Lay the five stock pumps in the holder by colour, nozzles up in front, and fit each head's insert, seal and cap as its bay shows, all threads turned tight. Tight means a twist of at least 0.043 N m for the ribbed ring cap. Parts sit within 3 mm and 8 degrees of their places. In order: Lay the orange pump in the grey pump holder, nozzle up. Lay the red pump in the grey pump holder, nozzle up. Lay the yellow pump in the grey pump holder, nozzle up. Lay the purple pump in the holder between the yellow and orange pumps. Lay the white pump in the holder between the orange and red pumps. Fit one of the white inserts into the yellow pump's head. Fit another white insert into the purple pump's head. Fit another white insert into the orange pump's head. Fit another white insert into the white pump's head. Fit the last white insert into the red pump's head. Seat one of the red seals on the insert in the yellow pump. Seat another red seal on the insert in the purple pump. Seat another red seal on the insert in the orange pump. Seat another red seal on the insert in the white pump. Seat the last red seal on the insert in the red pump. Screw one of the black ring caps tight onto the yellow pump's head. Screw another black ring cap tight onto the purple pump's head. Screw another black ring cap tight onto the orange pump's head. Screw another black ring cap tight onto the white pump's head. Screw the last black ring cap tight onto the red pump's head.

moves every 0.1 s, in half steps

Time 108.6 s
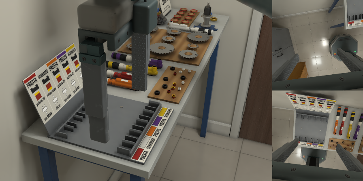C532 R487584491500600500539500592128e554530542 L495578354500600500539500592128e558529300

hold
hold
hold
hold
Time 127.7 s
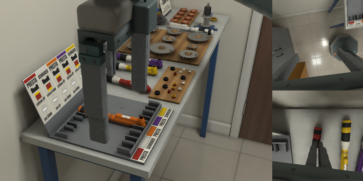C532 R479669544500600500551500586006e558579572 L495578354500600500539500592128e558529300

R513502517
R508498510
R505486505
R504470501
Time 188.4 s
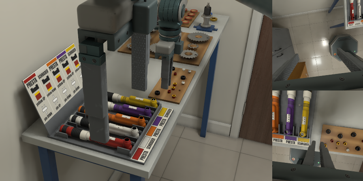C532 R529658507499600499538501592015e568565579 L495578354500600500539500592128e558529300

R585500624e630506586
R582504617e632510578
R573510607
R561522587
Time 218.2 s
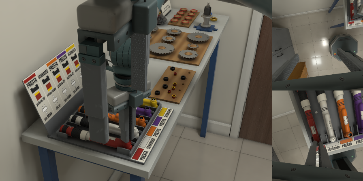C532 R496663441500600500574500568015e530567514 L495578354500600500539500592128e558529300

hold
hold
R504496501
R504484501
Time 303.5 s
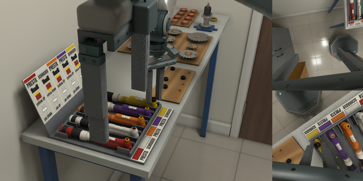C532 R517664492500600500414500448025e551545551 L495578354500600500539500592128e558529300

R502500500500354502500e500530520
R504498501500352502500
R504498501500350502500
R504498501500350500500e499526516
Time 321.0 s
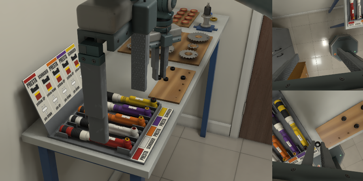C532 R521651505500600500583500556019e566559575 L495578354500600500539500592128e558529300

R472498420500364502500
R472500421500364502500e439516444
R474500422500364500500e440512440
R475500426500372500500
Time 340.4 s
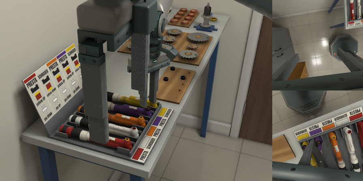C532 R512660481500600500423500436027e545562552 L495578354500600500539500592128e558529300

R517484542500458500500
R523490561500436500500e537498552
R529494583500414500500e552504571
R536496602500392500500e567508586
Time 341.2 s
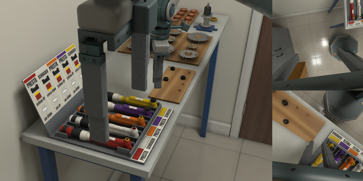C532 R521658510500600500517500401027e564563575 L495578354500600500539500592128e558529300

R541498618500374500500e595516577
R539500615502376500500e597516571
R539502615502376500500e598518565
R540506613502378500500e593520556
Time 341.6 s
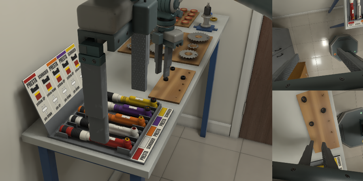C532 R527659528499600500575500434027e580566587 L495578354500600500539500592128e558529300

R537518605500386500500e586524549
R532532587500404500500
R523546561500434500500
R514546535502462500500
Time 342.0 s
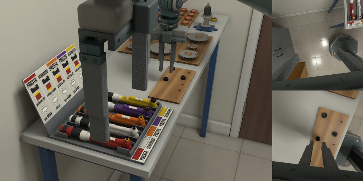C532 R531664541500600499597500477027e592570594 L495578354500600500539500592128e558529300

R507534516
R503518507
hold
hold
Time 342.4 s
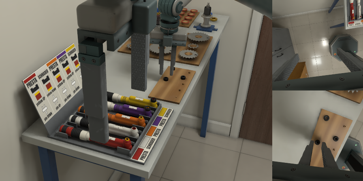C532 R532667542500600500598500481027e593572595 L495578354500600500539500592128e558529300

hold
hold
R500510498500516500500
R500520498500530500500
R500528498500530500500
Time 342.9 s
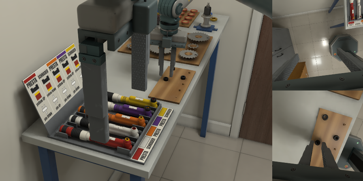C532 R531669542500600500596500473027e592573595 L495578354500600500539500592128e558529300

R502528498
R502522500
R502516500
hold
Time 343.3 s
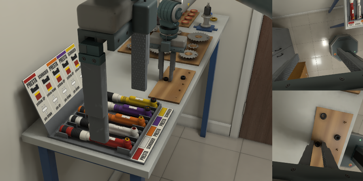C532 R531673542500600500594500467027e592576595 L495578354500600500539500592128e558529300

R502504500500500500494
hold
hold
R502498500500500500494
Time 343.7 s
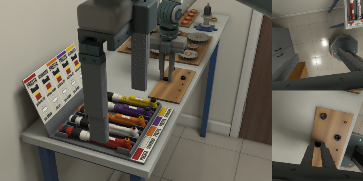C532 R531673542500600500594500467019e591576594 L495578354500600500539500592128e558529300

hold
R502498500500500500494
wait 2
R502496500
R502484500
R502468498
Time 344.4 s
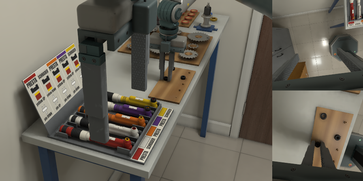C532 R531672542500600500594500467019e591576594 L495578354500600500539500592128e558529300

R503440496500498502500e510462500
R500416490500490500500
R491400464500466500500
R480402435500438500500
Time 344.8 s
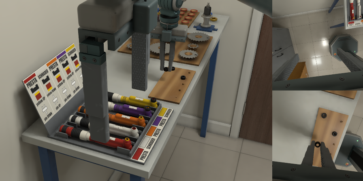C532 R530660539499600500597501476019e592569594 L495578354500600500539500592128e558529300

R470424401500408500500
R462450379500386500500e400466438
R456476364500372500500
R455488359500366500500
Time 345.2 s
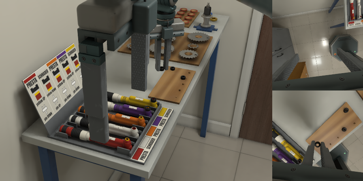C532 R524652520500600500593500536019e579563586 L495578354500600500539500592128e558529300

R454496357500364500500
R456498357498364500500e384510405
R456498355498364500500e389508398
R454498355498364500500e396512395
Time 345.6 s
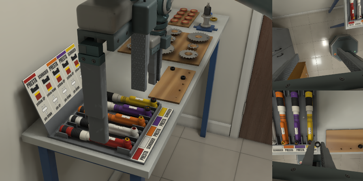C532 R516651498501600500544500590019e560564571 L495578354500600500539500592128e558529300

R456500357498366502500e403514390
R457500362500368502500
R462502377500380502500
R467506392500396502500
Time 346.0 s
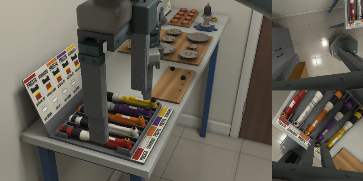C532 R509652477500600500476500597019e545566554 L495578354500600500539500592128e558529300

R475516418498420502500
R483524440498442502500
R491522464498466502500
R497512483500482502500
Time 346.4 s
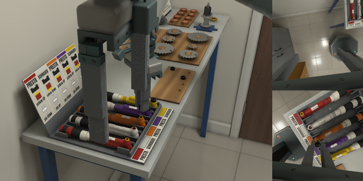C532 R506655467500600500447500585019e539570544 L495578354500600500539500592128e558529300

hold
hold
hold
hold
R502516502
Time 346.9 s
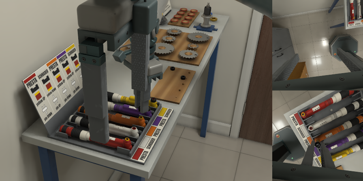C532 R506656467500600500446500584019e539571543 L495578354500600500539500592128e558529300

R504532503
R504540503
R502534502500498500500
R502524502500484500500
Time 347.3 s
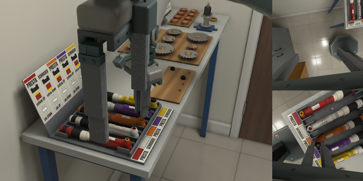C532 R506660467500600500446500584019e538574543 L495578354500600500539500592128e558529300

R502514500500468500500
R504508501500456500500e498504498
R502504500500450500500
R502502500500448500500
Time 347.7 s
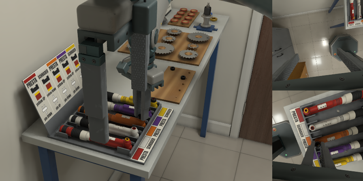C532 R506663467500600500430500572019e538575543 L495578354500600500539500592128e558529300

R502502500500450500500
R504502501500464500500
hold
hold
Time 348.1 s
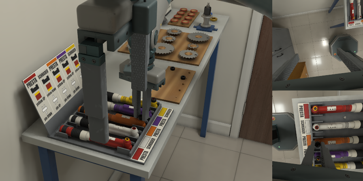C532 R506664467500600500416500555019e538576543 L495578354500600500539500592128e558529300

R502498500500496502500
hold
hold
R502498502500530500500
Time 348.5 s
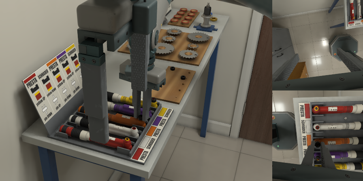C532 R506664467500600500415500553019e538576543 L495578354500600500539500592128e558529300

R502500502500562500500
R502500502500598500500
R504500501500620500500e499492496
R504500501500634500500
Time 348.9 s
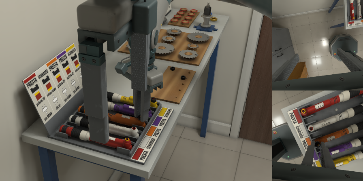C532 R506664467500600500445500584019e538576543 L495578354500600500539500592128e558529300

R504500501500640500500
R504500501500642500500
R504500501500644500500
R504500501500644500500e499492496
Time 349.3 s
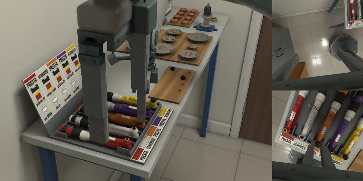C532 R506664467500600500518500598019e538575543 L495578354500600500539500592128e558529300

R502500500500644500500
R502500500500644500500
R502500500500644500500
R502500502500644500500e500488498
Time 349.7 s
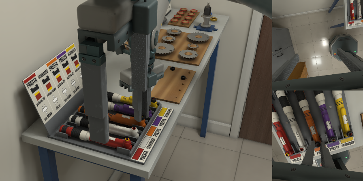C532 R506664467500600500576500565019e538573542 L495578354500600500539500592128e558529300

R502500502500644500500
R504500503500646500500
R504500503500646500500
R504500503500644500500
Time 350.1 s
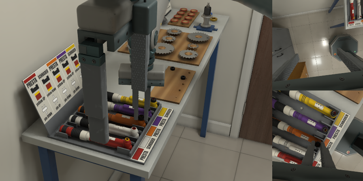C532 R506664467500600500598500482019e538571542 L495578354500600500539500592128e558529300

R504500503500644500500e499488494
R504500501500644500500
R504500501500644500500
R504500501500644500500
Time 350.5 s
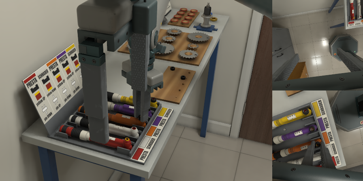C532 R506664467500600500557500418019e538569541 L495578354500600500539500592128e558529300

R504500503500644500500
R502500502500644500500e498484489
R502500500500646500500
R502500500500646500500
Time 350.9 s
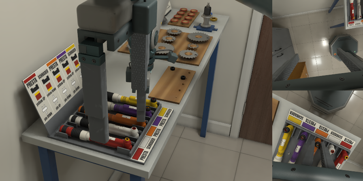C532 R506664467500600500482500402019e538567540 L495578354500600500539500592128e558529300

R504500501500638500500
R502500500500600500500
R502500500500558500510
R502500500500524500506
